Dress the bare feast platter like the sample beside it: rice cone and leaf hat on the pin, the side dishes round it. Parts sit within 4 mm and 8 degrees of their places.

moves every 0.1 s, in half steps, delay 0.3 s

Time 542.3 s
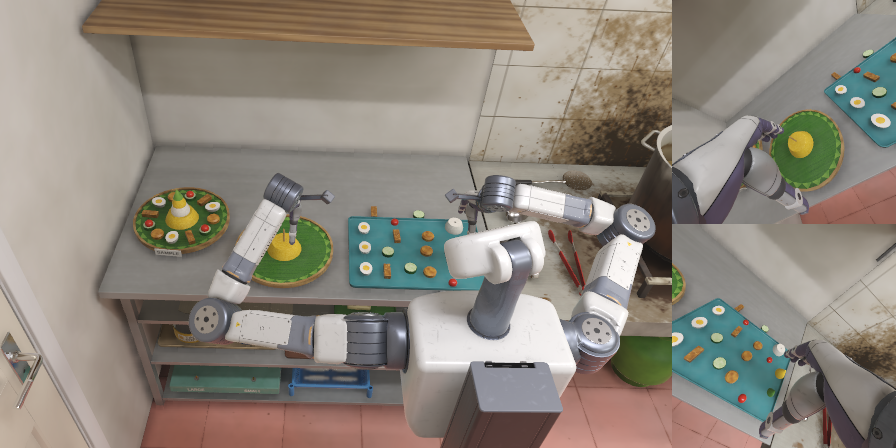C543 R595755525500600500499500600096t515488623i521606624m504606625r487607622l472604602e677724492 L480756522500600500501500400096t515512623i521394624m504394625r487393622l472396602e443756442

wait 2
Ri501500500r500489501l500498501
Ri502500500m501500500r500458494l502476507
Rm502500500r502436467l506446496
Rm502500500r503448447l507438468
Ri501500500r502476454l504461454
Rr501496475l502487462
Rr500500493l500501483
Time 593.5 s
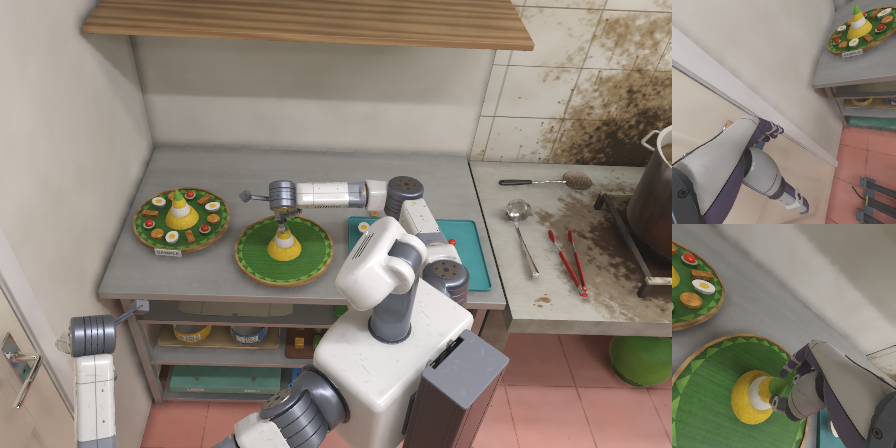C543 R470787556500600500507500600021t515520624i515570626m506543571r490540563l479540557e552744537 L385756417500600500572500430096t515512623i521394624m504394625r487393622l472396602e415756334

Rr500500501
R500492500m500500501
R500478500
R510466497499496498500
R531466492499486498500e540476507
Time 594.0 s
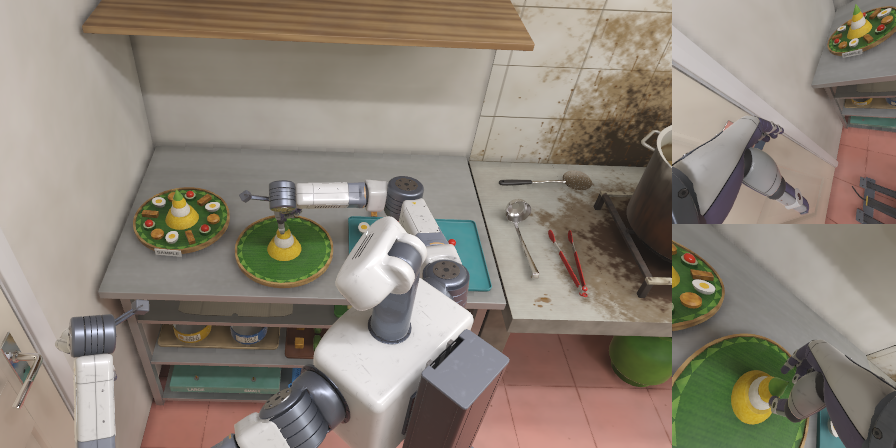C543 R470787556500600500507500600023t515520624i515574626m506543573r490540565l478540559e552744537 L385756417500600500572500430096t515512623i521394624m504394625r487393622l472396602e415756334

R552474486500476500500
R565484484500468500500
R570496483500462500500
R570504483500460500500
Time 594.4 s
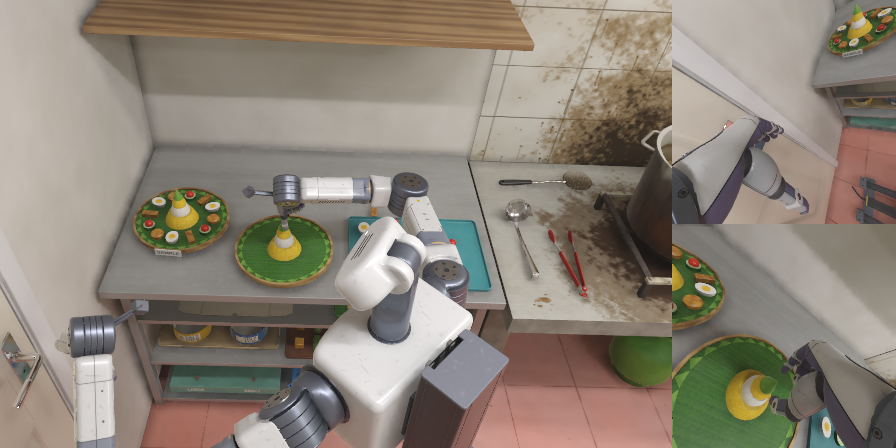C543 R474782555500600500501500600023t515520624i515574626m506543574r490540565l478540559e555741537 L384756417500600500572500430096t515512623i521394624m504394625r487393622l472396602e415756334

R567508482500460500500
R567508482499462498500
R567508482497462500500
R567512482498462501500
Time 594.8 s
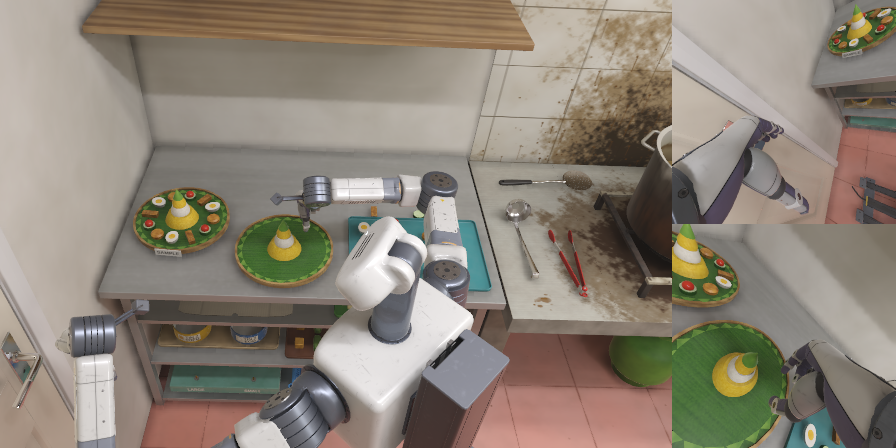C543 R487781551500600500476500597023t515520624i515574626m506543574r490540565l478540559e574740538 L385756417500600500572500430096t515512623i521394624m504394625r487393622l472396602e415756334

R567514482500460500500
R567514482500460500500
R567516482500460500500
R565516484498462501500
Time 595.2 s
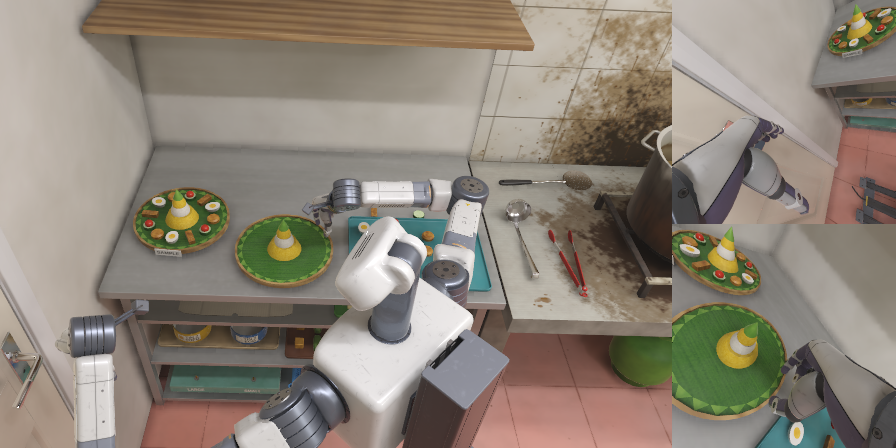C543 R500783548500600500452500588023t515520624i515574626m506543574r490540565l478540559e593740534 L385756417500600500572500430096t515512623i521394624m504394625r487393622l472396602e415756334

R565520484500462500500
R565520484500462500500
R565522484500462500500
R565524484498460501500
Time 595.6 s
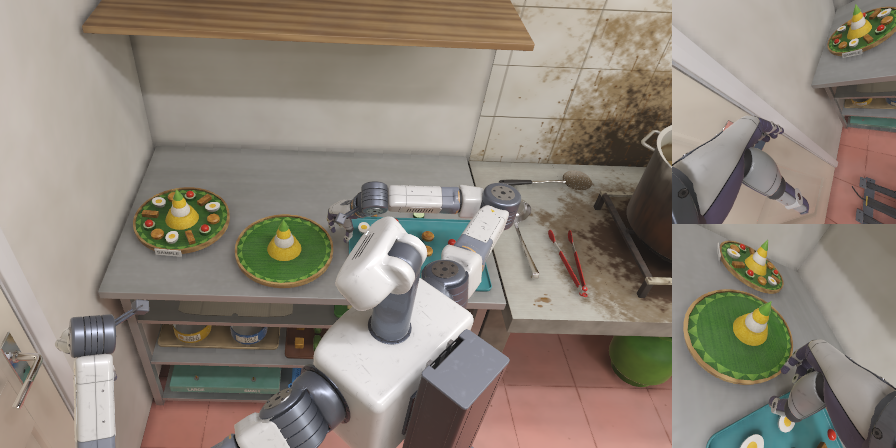C543 R513786545500600500430500571023t515520624i515574626m506543574r490540565l478540559e612738525 L385756417500600500572500430096t515512623i521394624m504394625r487393622l472396602e415756334

R565526484499460498500
R564528485500460500500
R562530486500460500500
R562532486500462500500e535490454
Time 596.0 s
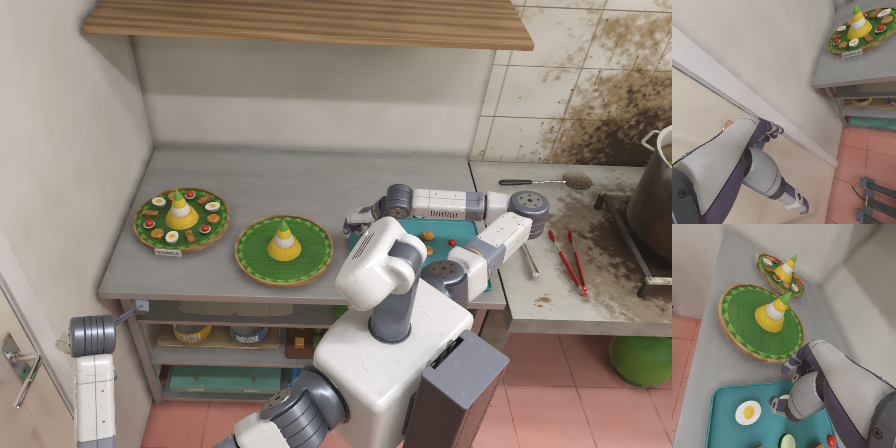C543 R524790542500600500416500554023t515520624i515574626m506543574r490540565l478540559e626734514 L385756417500600500572500430096t515512623i521394624m504394625r487393622l472396602e415756334

R559534486500460500500
R556536485500460500500
R550536487500462500500
R540534490499468498500
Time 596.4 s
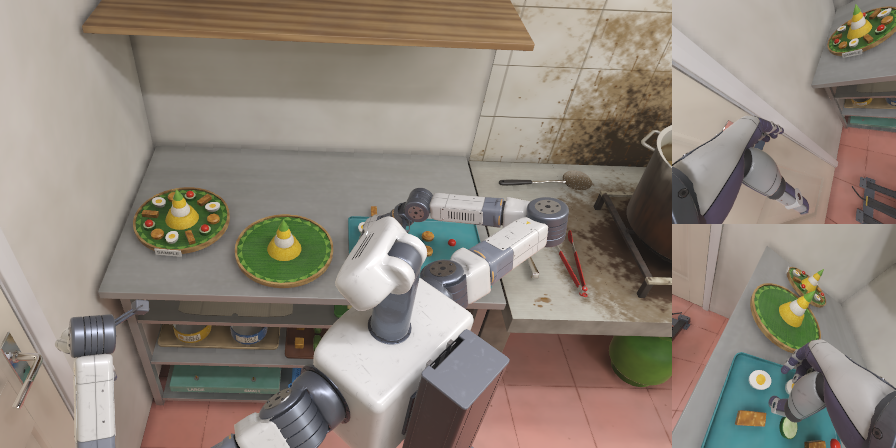C543 R537796539501600500405500530023t515520624i515574626m506543574r490540565l478540559e635731504 L385756417500600500572500430096t515512623i521394624m504394625r487393622l472396602e415756334

R525524494500478500500
R512512496500488500500
hold
R500500500
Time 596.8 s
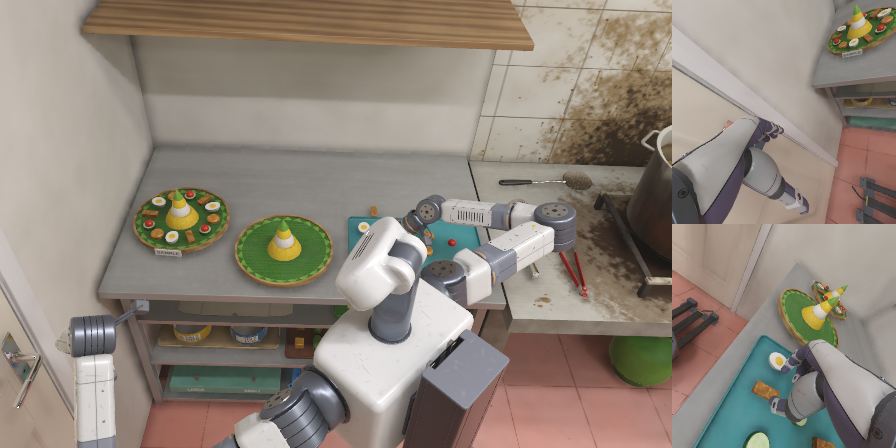C543 R547803536500600500400500504023t515520624i515574626m506543574r490540565l478540559e638730499 L385756417500600500572500430096t515512623i521394624m504394625r487393622l472396602e415756334

hold
hold
hold
R501516502t500503499i500496499
R503532500t500506499i500493499m500500497r500500498l501500498
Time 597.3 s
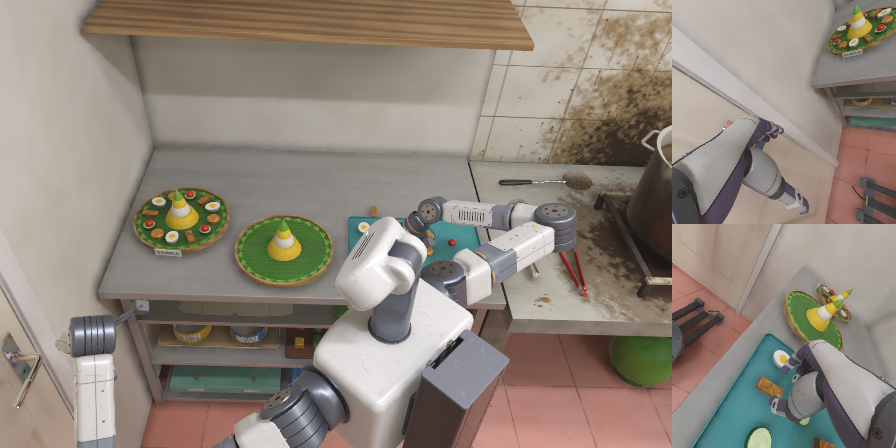C543 R548804536500600500400500500023t515520624i515574626m506543574r490540565l478540559e638730499 L385756417500600500572500430096t515512623i521394624m504394625r487393622l472396602e415756334

R503538500499500498500t500502500i500497500m500501500r500500501l501500500
R500534500t500504500i500496500m500500498r500500499l500500499
R500524500t500499500i500499500m500500502r500500501l500500501
R500518500t500505499i500495499m500500499r500500499l500500499
Rt500499500i500502500m500500502r500500501l500500501
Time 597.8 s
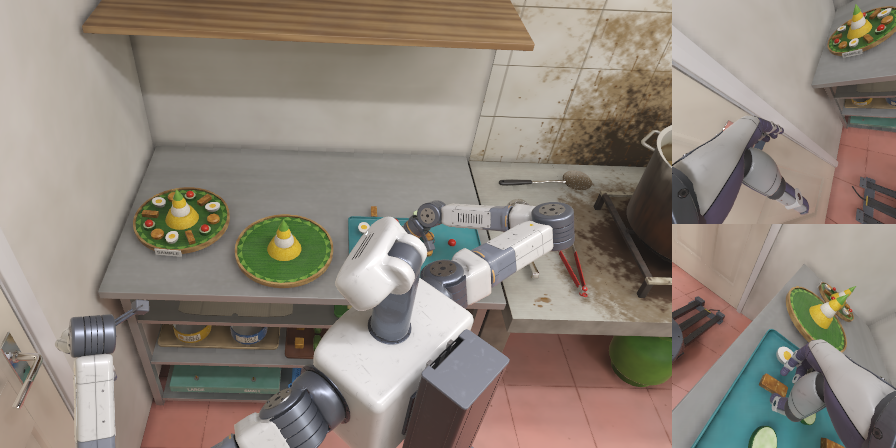C543 R549809536501600500400501501017t515524624i516569625m506543572r490540565l479540558e638730500 L385756417500600500572500430096t515512623i521394624m504394625r487393622l472396602e415756334

hold
hold
hold
Ri499500500
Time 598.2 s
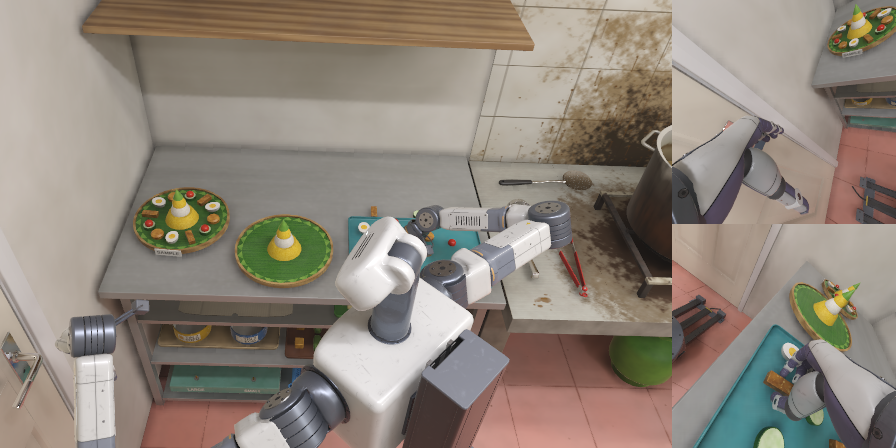C543 R549812536501600500400501500014t515526623i516567625m506543573r490540565l479539558e637731502 L385756417500600500572500430096t515512623i521394624m504394625r487393622l472396602e415756334

Rt500504500i499496500
hold
Ri500496500
Rt500503500i501495500
hold
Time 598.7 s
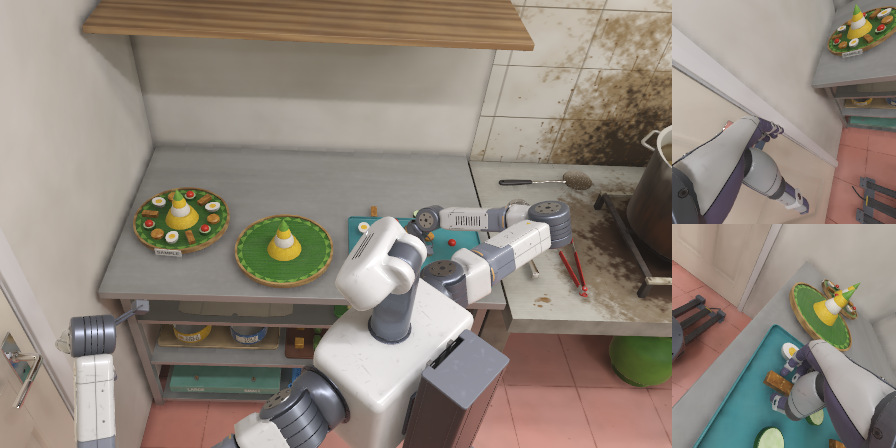C543 R549812536501600500400501500015t515526624i515568625m506543574r490540566l479539560e637731502 L385756417500600500572500430096t515512623i521394624m504394625r487393622l472396602e415756334

Rt499502500i500495500
Rt500503500i500495500
Ri500497500
Ri500497499m500500499
